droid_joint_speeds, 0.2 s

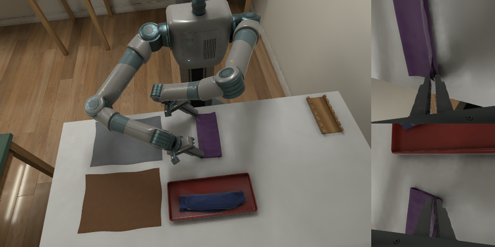R joints 74 43 -79 104 -81 60 -124, 598 -75 894, 0 62 -79, -3 -79 -62, 9. L joints 100 -20 -110 99 112 -100 112, 358 -70 893, 0 62 -79, -3 -79 -62, 10. Torso joints 664. Base. Camera 1036 -133 1934, -51 1 -86, 11 99 -6

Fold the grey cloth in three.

[0.01, 0.00, 0.01, 0.00, 0.01, 0.01, 0.00, 0.89, 0.01, 0.00, 0.02, 0.00, 0.02, -0.01, -0.01, 0.89, 0.000, 0.000, 0.000, 0.00]
